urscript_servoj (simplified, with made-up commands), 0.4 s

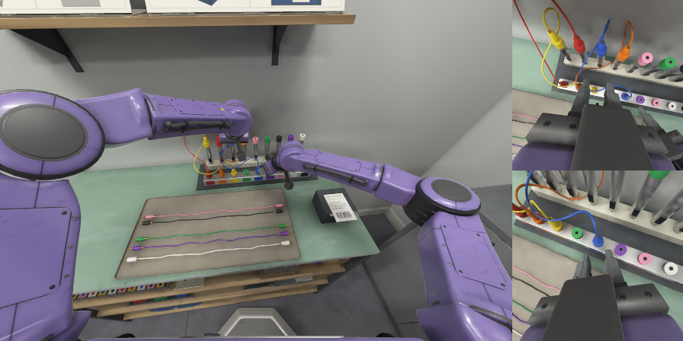R joints 90 33 83 91 -93 -57 43, 632 -38 110, 50 36 -79, 61 -79 3, 28. L joints 134 3 38 79 -53 -61 84, 662 89 221, 55 17 -82, 16 -98 -10, 28. Torso joints 733. Base. Head 0 46. Camera 129 0 620, 70 0 -72, 0 -100 0
right: servoj([1.5702, 0.5761, 1.4468, 1.5933, -1.6319, -0.9864, 0.7514])
right: rq_move(179)
left: servoj([2.3319, 0.0601, 0.6611, 1.3755, -0.9254, -1.0658, 1.4689])
left: rq_move(178)
set_torso([0.733])
set_base([0.000, 0.000, 0.0000])
set_head([-0.0012, 0.8008])

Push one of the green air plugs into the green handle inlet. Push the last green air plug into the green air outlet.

right: servoj([1.6790, 0.5414, 1.4113, 1.6143, -1.3731, -1.2865, 0.6502])
left: servoj([2.4197, 0.1541, 0.7454, 1.5632, -0.7628, -1.2830, 1.2474])
set_base([0.000, 0.000, 0.0004])
